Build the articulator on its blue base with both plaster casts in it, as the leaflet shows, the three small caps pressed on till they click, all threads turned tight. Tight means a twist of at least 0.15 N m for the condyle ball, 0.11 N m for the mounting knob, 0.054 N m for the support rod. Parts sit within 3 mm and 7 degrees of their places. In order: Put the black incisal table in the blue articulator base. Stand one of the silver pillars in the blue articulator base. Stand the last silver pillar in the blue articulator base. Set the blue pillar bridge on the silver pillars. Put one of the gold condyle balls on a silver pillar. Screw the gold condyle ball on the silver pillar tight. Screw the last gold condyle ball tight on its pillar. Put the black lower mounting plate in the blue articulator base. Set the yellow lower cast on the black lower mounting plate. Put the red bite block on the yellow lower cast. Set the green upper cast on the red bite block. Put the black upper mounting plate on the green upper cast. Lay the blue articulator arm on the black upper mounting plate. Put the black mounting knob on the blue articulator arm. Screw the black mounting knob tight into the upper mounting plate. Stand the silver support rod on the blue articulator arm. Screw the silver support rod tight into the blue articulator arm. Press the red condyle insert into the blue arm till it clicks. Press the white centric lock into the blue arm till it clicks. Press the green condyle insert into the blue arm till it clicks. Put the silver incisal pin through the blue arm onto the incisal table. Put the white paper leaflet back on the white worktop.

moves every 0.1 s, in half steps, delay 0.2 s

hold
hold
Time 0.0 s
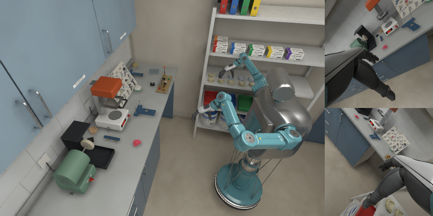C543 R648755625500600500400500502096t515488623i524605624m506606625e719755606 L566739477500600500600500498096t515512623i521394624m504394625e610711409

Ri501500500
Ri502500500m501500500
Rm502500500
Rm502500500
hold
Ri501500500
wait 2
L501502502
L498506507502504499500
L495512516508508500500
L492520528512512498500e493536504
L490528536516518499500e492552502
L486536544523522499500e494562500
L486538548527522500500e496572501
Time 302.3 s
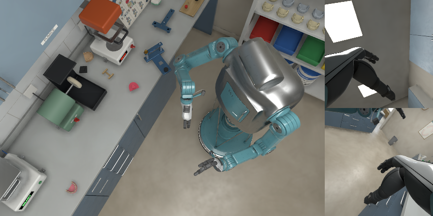C571 R509864358500600500487500401086t515496625i524598625m506597625e504857441 L519816280413477456484597481096t515512623i521394624m504394625e616881320

R500458500e501452504 L500458500e500456500
R500458500e501454504 L500458500e500458500
R500462500e501456504 L500462500e500458500
R500462500e501456504 L500462500e500460500
R500462500e501456504 L500462500e500460500
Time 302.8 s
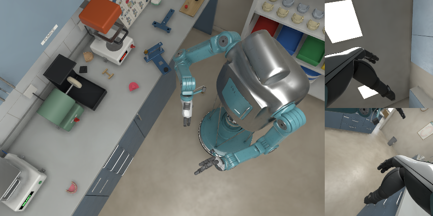C571 R509853358500600500487500401086t515496625i524598625m506597625e504844442 L518805280413477456484597481096t515512623i521394624m504394625e616869321

R500462500e501456504 L500462500e500460500
R500462500e501456504 L500462500e500460500
R500462500e501456504 L499462498e500460500
R500462500e501456504 L499462498e500458500
R500464500e501456504 L500464500e501458502
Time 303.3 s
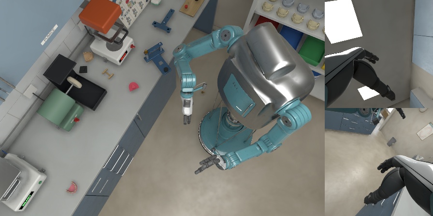C571 R509843358500600500487500401086t515496625i524598625m506597625e504832443 L518794280413477456484597481096t515512623i521394624m504394625e616858321

R499470498e503458508 L500470500e504460502
R500482500e503470508 L500482500e504470502
R500494500
hold
hold
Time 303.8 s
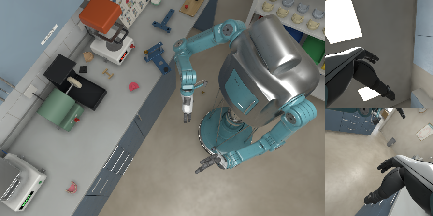C571 R509837358500600500487500401086t515496625i524598625m506597625e504823444 L518788280413477456484597481096t515512623i521394624m504394625e617850321

hold
hold
R498500501
R491508501501502502500
R475528502508504504500e506508498
R457554507515506509500e514518496
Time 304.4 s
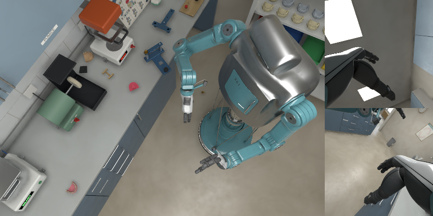C571 R508837358500600500487500401086t515496625i524598625m506597625e504824444 L518788280413477456484597481096t515512623i521394624m504394625e617850321

R438582515524508515500e521526496
R429610530532508520500e528532496
R426634551543506522500e536536496
R432652578556502523500e543540496
R445662606568496522500e550542496
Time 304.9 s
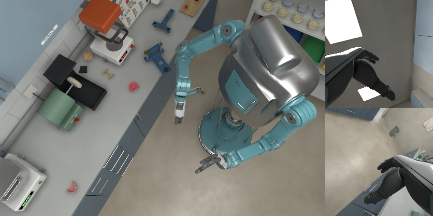C571 R493858363488597522479519404086t515496625i524598625m506597625e510831443 L518788280413477456484597481096t515512623i521394624m504394625e617850321

R465660629577488519500e554542495
R486648646584482514500e558540497
R505628653587476508500e559538499
R523602650587472500500e558534500
R532576639582470496500e556528501
